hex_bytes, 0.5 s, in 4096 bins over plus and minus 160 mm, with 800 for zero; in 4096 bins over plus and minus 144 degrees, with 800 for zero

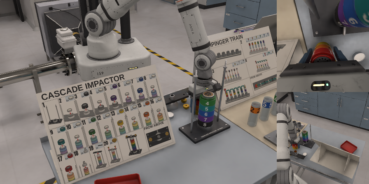R 247 662 980, 1 100 -1, -87 0 -50, 73. Base. Camera 683, -2 51 86, 100 3 0

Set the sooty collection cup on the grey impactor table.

80086F2D5800800800568800800800
